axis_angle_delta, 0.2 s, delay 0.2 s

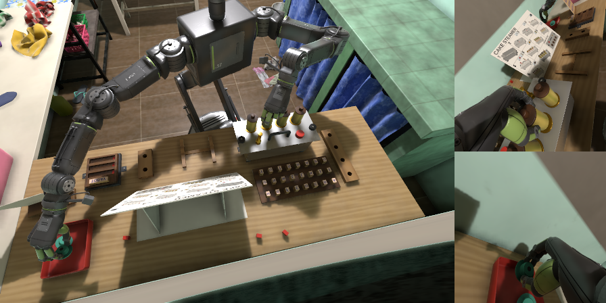R 467 -848 895, 31 -29 -91, 68 -59 42, 23, tips 15 25 124, 24 63 126, 5 63 125, -10 43 56, -22 42 51. L 420 -6 974, -1 0 -100, -52 85 1, 33, tips 15 -22 124, 24 -70 125, 6 -71 125, -10 -43 56, -22 -42 51. Base. Camera 774 -417 1645, -40 25 -88, 52 86 1

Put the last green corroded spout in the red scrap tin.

right position: 0.0 0.0 0.0; gripper: 0.8; thumb: 0.1 2.1 -0.6; index: -0.2 -1.1 -0.4; middle: 0.0 -1.0 -0.4; ring: 0.0 -0.1 0.0; little: 0.1 -0.1 0.1
left position: 0.0 0.1 -1.0; rotation: -0.88 -0.05 0.47 0.1; gripper: 1.9; thumb: 0.1 -2.0 -0.5; index: -0.1 0.9 -0.2; middle: 0.0 1.0 -0.3; ring: 0.0 0.0 0.0; little: 0.0 0.0 0.0
base: 0.0 0.0 0.0
